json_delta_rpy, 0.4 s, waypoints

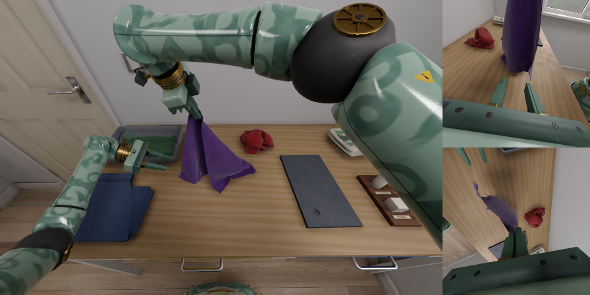R 524 71 350, 29 -29 -91, 95 1 30, 2. L 507 214 143, 3 -90 -44, -100 1 -7, 36. Base. Head 0 46. Camera 146 0 598, 70 0 -72, 0 -100 0

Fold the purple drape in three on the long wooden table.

{"right": {"position": {"x": 0.3, "y": 41.3, "z": -4.3}, "rotation": {"roll": 4.2, "pitch": -0.1, "yaw": 1.0}}, "left": {"position": {"x": 8.3, "y": 4.2, "z": -27.4}, "rotation": {"roll": 1.2, "pitch": 0.9, "yaw": -0.2}}, "base": {"forward": 0.0, "left": -0.1, "turn_left": 0.0}}
